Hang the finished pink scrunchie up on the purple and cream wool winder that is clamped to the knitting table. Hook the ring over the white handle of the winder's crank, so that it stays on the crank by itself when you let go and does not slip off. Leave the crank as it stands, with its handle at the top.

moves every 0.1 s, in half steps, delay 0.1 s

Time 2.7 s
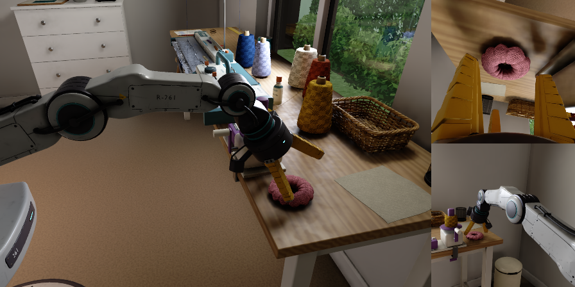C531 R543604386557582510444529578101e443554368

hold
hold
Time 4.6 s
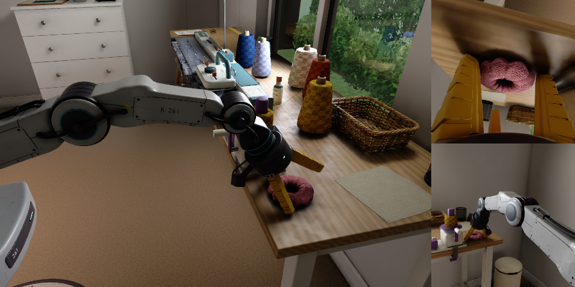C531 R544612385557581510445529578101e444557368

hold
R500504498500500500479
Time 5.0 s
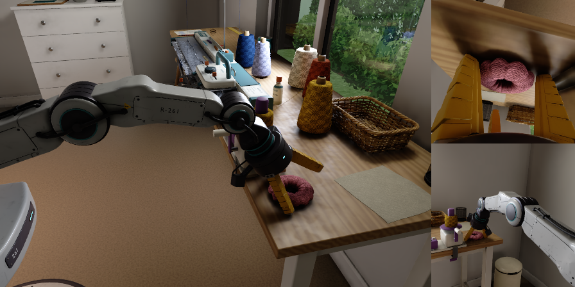C531 R544612385557581510445529578101e444556368

hold
hold
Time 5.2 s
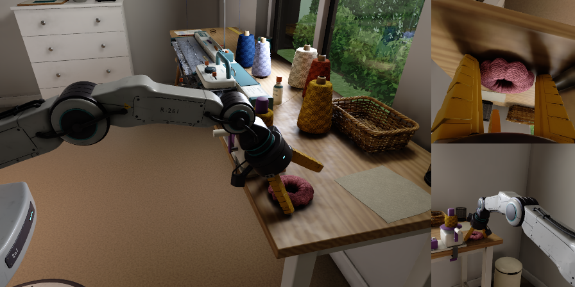C531 R544612386557581510445529578100e444556368

hold
hold
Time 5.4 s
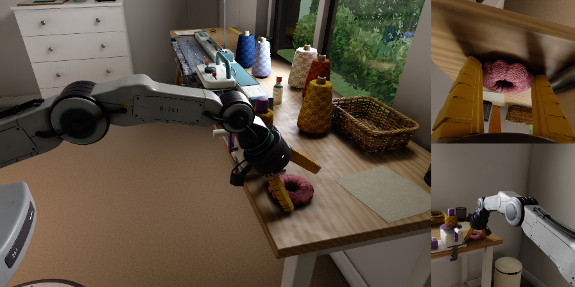C531 R543612386557582510444529578090e444556368

R504502489
R504500489
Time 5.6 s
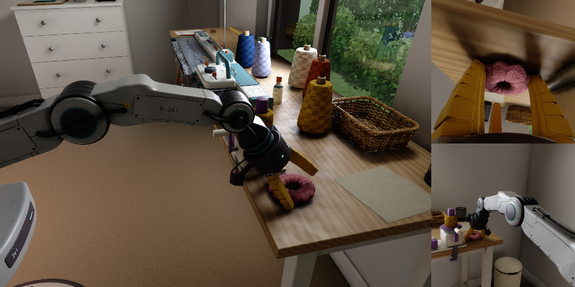C531 R543612387557582510444529578082e444556368

R505494491
R499482496
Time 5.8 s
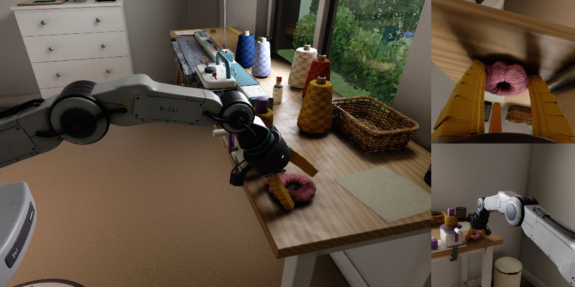C531 R543612386557582510445529578081e444556368

R493466495
R489458494
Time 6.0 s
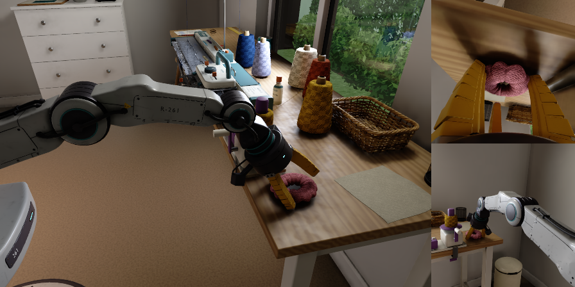C531 R544611386557582510445529578081e444556368

R485458494
R485468496
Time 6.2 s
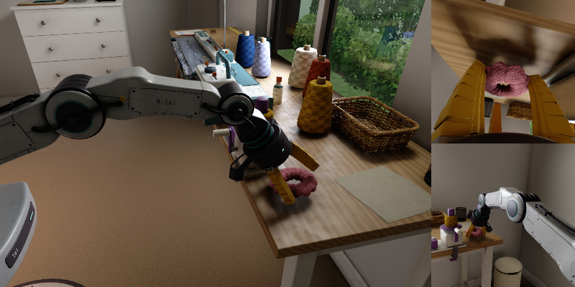C531 R543606385557581510445529578081e442552367

R490476498
R494488499
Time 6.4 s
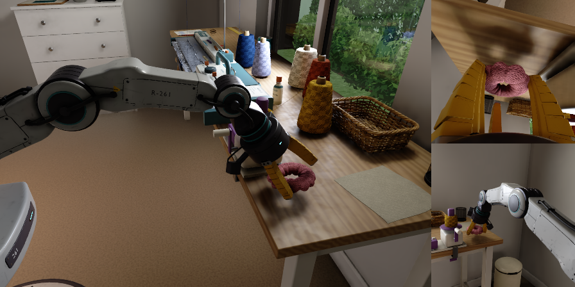C531 R541603385557581510445529578081e441548367

hold
hold
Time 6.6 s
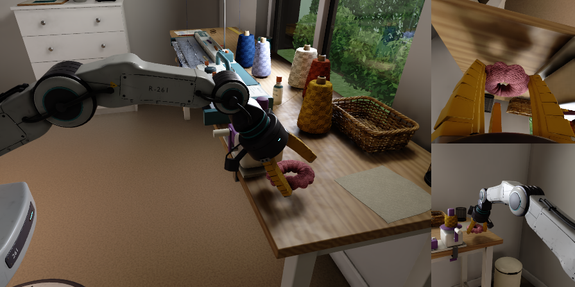C531 R540601385557581510445529578081e440547367

hold
R494496501501500496500
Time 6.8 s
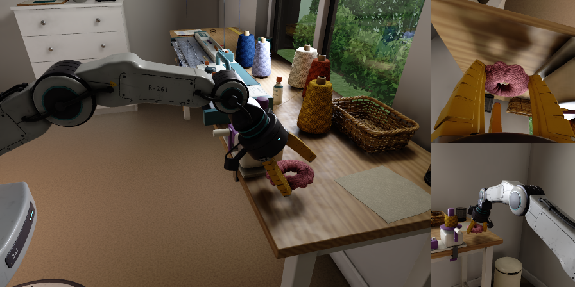C531 R540601385557581510445529578081e440547367

R486494502501500492500
R474488504502498486500
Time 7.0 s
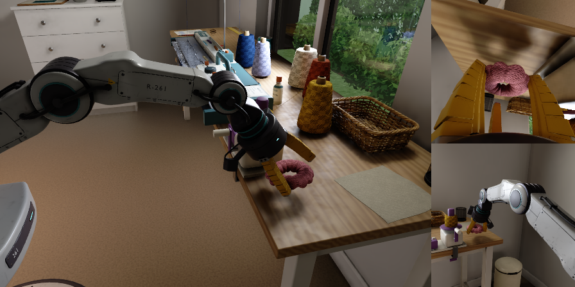C531 R540601385559580510445530578081e439546367

R464486503503498479500
R454482505504498475500
